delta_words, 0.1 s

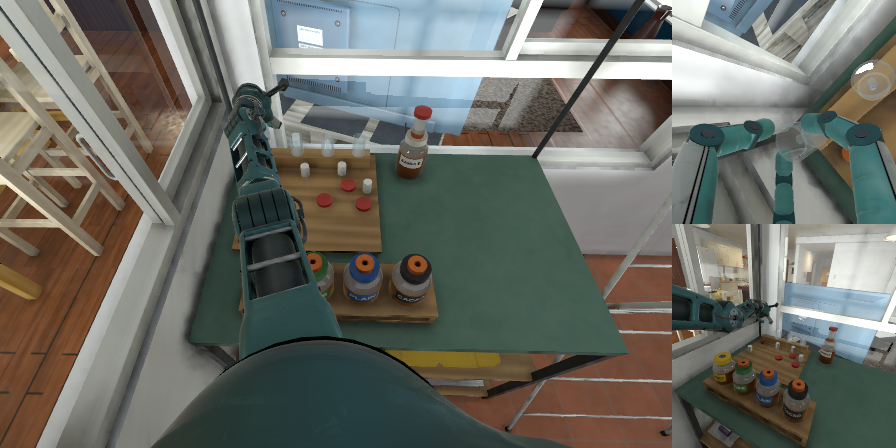R -204 548 730, -7 75 65, 8 66 -75, 34, tips 0 -20 150, 24 14 152, -25 14 152. Base. Head -8 55. Camera 714, 0 82 57, 100 0 0

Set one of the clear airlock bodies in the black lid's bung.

R up 11 close 15t500500501i490494496m510495496 B500500500 E501500
